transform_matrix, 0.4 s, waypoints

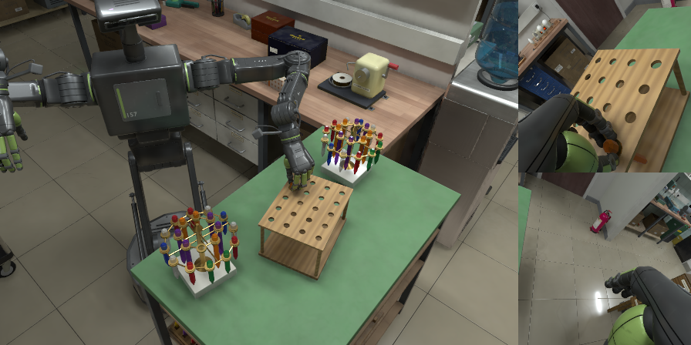R 397 -298 414, -1 0 -100, 100 0 -1, 96, tips 15 -12 123, 21 106 124, 4 106 125, -13 107 122, -28 104 102. L 444 415 168, 1 -1 -100, -97 -24 0, 12, tips 14 -31 125, 24 -59 126, 6 -59 125, -10 -41 66, -22 -39 60. Base. Camera 1297 84 1067, -71 18 -68, 25 97 0
right matrix: 0.002 1.000 -0.008 0.397 1.000 -0.002 0.005 -0.298 0.005 -0.008 -1.000 0.414; gripper: 0.096; thumb: 0.015 -0.012 0.123; index: 0.021 0.106 0.124; middle: 0.004 0.106 0.125; ring: -0.013 0.107 0.122; little: -0.028 0.104 0.102
left matrix: 0.236 -0.972 0.005 0.444 -0.972 -0.236 -0.015 0.415 0.016 -0.002 -1.000 0.168; gripper: 0.012; thumb: 0.014 -0.031 0.125; index: 0.024 -0.059 0.126; middle: 0.006 -0.059 0.125; ring: -0.010 -0.041 0.066; little: -0.022 -0.039 0.060
base: 0.000 0.000 0.000

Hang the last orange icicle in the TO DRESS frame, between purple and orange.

right matrix: 0.002 1.000 -0.008 0.397 1.000 -0.002 0.004 -0.297 0.004 -0.008 -1.000 0.414
left matrix: 0.237 -0.972 0.005 0.444 -0.971 -0.237 -0.015 0.415 0.016 -0.001 -1.000 0.168; gripper: 0.000; thumb: 0.015 -0.041 0.123; index: 0.024 -0.054 0.125; middle: 0.006 -0.057 0.125; ring: -0.010 -0.041 0.063; little: -0.021 -0.039 0.057
